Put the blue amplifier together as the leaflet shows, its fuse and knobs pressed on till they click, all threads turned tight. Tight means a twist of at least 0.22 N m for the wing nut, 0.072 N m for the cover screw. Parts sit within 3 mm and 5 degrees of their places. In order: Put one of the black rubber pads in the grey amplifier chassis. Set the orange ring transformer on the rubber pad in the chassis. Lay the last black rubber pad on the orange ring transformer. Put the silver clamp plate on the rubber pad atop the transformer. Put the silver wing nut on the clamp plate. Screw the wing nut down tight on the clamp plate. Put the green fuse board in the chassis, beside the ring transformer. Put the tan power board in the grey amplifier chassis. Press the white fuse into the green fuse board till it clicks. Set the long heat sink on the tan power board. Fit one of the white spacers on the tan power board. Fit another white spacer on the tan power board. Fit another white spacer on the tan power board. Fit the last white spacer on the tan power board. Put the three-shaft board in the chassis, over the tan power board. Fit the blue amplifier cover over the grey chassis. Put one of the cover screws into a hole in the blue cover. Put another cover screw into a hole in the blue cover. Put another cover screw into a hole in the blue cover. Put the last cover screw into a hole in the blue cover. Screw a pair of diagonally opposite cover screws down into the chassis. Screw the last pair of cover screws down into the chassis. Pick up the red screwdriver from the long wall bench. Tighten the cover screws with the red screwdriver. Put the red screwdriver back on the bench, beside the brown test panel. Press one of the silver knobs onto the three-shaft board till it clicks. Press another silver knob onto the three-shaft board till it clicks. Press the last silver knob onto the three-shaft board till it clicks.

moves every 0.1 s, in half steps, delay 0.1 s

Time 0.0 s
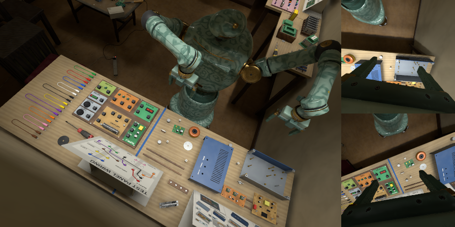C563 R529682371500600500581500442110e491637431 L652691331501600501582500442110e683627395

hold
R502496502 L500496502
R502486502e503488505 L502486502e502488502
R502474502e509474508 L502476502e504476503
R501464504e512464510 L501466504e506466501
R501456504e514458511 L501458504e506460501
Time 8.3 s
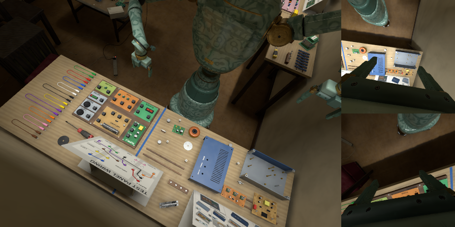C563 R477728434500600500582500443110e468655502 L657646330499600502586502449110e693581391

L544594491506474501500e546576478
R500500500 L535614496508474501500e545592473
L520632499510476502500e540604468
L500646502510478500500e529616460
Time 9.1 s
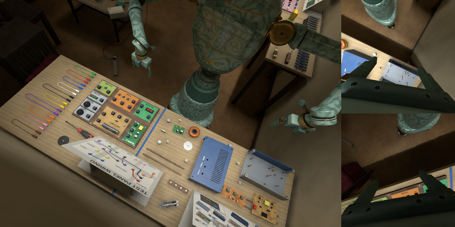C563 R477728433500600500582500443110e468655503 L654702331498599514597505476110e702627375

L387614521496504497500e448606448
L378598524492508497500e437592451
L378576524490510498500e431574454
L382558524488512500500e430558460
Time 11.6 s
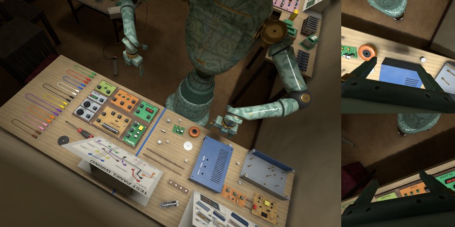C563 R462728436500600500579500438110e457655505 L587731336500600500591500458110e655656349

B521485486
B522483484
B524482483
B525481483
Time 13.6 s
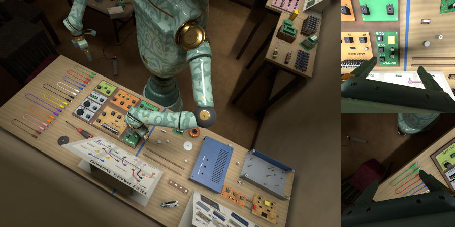C563 R382728462500600500557500418110e398655530 L473731331500600500575500433110e542656324

B530477479
B530478480
B529479480
B528479481
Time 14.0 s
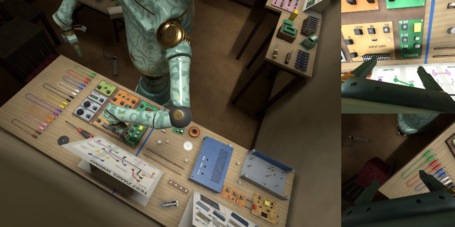C563 R367728471500600500552500415110e387655538 L450731334500600500570500429110e518656322

B527480482
B526481482
B525482483
B523482484
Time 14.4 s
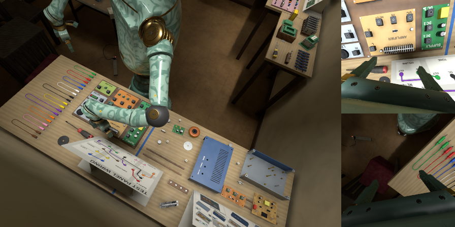C563 R354728479500600500548500412110e377655544 L429731337500600500566500425110e497656323

B522483485
B521485486
B519486487
B517487488
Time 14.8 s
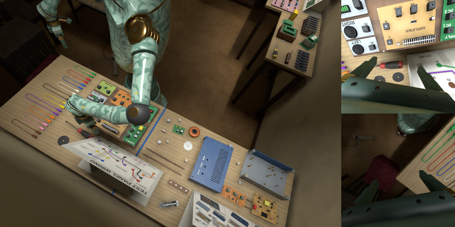C563 R344728486500600500544500410110e370655550 L413731341500600500563500422110e481656324

B516489490
B514490491
B512491492
B510492493
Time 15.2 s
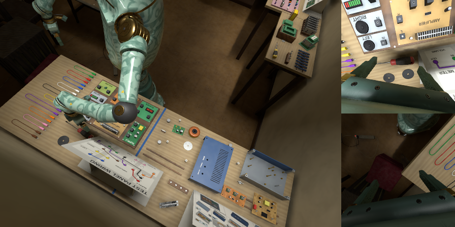C563 R338728491500600500541500409110e365655555 L402731344500600500561500421110e469656325

B509494494
B507495495
B505497497
B503498498
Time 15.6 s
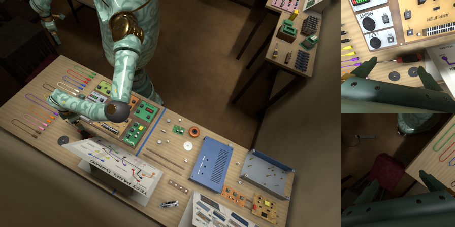C563 R334728493500600500540500408110e363655557 L397731346500600500560500420110e464656325

hold
hold
hold
L484506485500510500466
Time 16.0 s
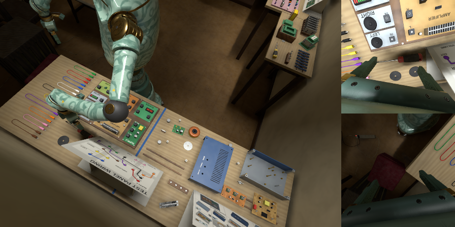C563 R334728494500600500540500408110e363655557 L397731346500600500560500420110e463656325

L467514470500520500500
L449522455500530500500
L439528443500538500500
L432534438500542500500
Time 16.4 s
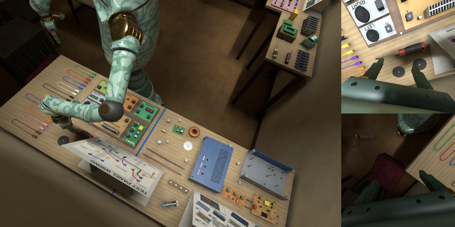C563 R334728494500600500540500408110e363655557 L387736337501600501542500409076e455660328

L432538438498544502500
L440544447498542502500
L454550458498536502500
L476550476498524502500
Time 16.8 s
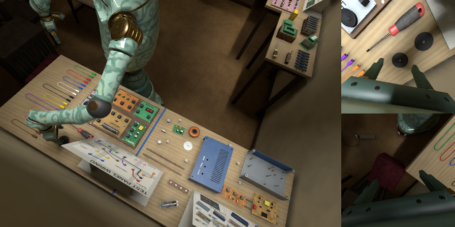C563 R334728494500600500540500408110e363655557 L374746326501600501513501401076e441666335

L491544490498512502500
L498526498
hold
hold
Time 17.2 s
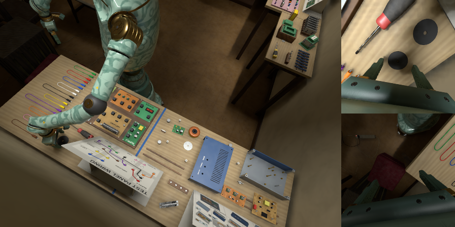C563 R334728494500600500540500408110e363655557 L373752324501600500507500400076e438669338

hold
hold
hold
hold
